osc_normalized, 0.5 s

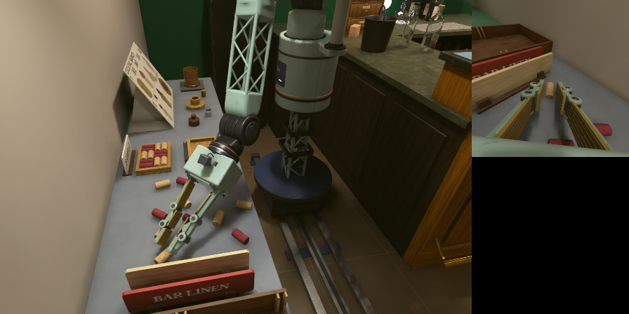R 709 883 49, 64 56 -53, 66 -75 0, 31. Base. Camera 640 1371 625, -16 -80 -58, -98 20 -1

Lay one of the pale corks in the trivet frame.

[-0.001, -0.004, -0.087, 0.000, 0.000, 0.000, 0.65, 0.000, 0.000, 0.000]
